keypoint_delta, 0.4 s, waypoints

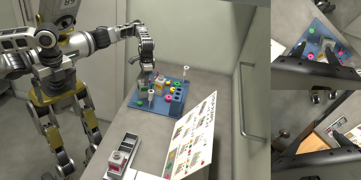R -237 516 650, 0 100 0, 75 0 67, 110. L 87 755 1095, 0 100 -1, -19 1 98, 68. Base. Camera 920, 3 60 80, 100 -5 0

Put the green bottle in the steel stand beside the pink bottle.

R500500500500500500500500500 L499504557496499502505501504 B500500500
